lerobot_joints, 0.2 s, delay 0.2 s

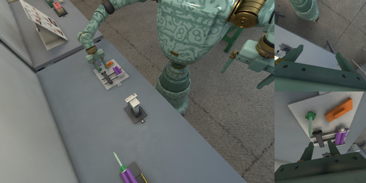R joints 46 63 -51 87 -107 80 95, 479 -344 69, 13 48 -87, -96 28 1, 46. L joints 157 70 -132 124 155 -117 87, 337 334 338, 0 0 -100, 0 100 0, 110. Torso joints 385. Base. Camera 773 239 736, -37 -36 -85, -61 79 -7
{"right_j1.pos": 46.5, "right_j2.pos": 62.5, "right_j3.pos": -51.2, "right_j4.pos": 87.3, "right_j5.pos": -106.8, "right_j6.pos": 80.5, "right_j7.pos": 95.4, "right_grip.pos": 42, "left_j1.pos": 157.4, "left_j2.pos": 70.4, "left_j3.pos": -131.7, "left_j4.pos": 124.3, "left_j5.pos": 154.6, "left_j6.pos": -117.2, "left_j7.pos": 87.3, "left_grip.pos": 100, "t1.pos": 384.9, "forward.pos": 0.0, "left.pos": 0.0, "turn_left.pos": 0.0}

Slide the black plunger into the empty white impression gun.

{"right_j1.pos": 44.9, "right_j2.pos": 58.7, "right_j3.pos": -52.1, "right_j4.pos": 83.5, "right_j5.pos": -107.9, "right_j6.pos": 77.1, "right_j7.pos": 94.9, "right_grip.pos": 42, "left_j1.pos": 157.4, "left_j2.pos": 70.4, "left_j3.pos": -131.7, "left_j4.pos": 124.4, "left_j5.pos": 154.6, "left_j6.pos": -117.2, "left_j7.pos": 87.3, "left_grip.pos": 100, "t1.pos": 384.9, "forward.pos": 0.0, "left.pos": 0.2, "turn_left.pos": 0.0}
